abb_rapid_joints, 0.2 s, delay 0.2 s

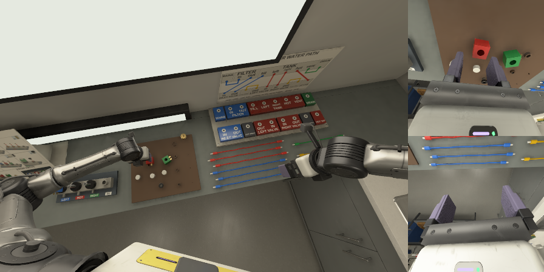R joints -46 139 18 135 84 -37 46, 370 -269 332, 7 5 -100, 52 -85 -1, 94. L joints 7 59 -46 115 45 -75 69, 320 338 85, 0 1 -100, 39 -92 0, 48. Torso joints 613. Base. Head 12 69. Camera 215 11 837, 36 8 -93, 21 -98 0
T_ROB_R: MoveAbsJ [-46.1,138.9,17.9,135.1,84.0,-37.1,45.8], vmax, fine, tool0;
T_ROB_R: g_MoveTo 94.0;
T_ROB_L: MoveAbsJ [7.3,59.1,-45.7,114.7,44.8,-75.1,68.8], vmax, fine, tool0;
T_ROB_L: g_MoveTo 48.4;
Set_torso [613.5];
Set_base [0.0,0.0,0.0];
Set_head [12.1,68.7];

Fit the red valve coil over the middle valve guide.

T_ROB_R: MoveAbsJ [-46.1,138.9,17.9,135.0,84.0,-37.0,45.6], vmax, fine, tool0;
T_ROB_L: MoveAbsJ [8.0,56.4,-46.4,112.6,43.5,-75.4,69.0], vmax, fine, tool0;
Set_base [0.0,0.1,0.0];
